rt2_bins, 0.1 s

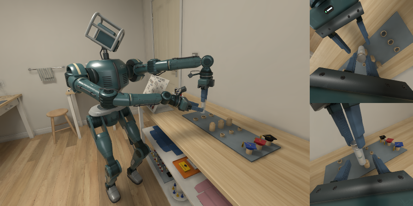R 603 254 167, 59 73 -34, 77 -64 -2, 65. L 619 278 216, 0 -1 -100, -19 98 -1, 26. Base. Camera 992 -440 484, -70 63 -34, 68 73 -5

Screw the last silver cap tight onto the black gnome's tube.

0 131 133 127 128 128 128 105 128 128 128 128 128 128 216 128 128 128
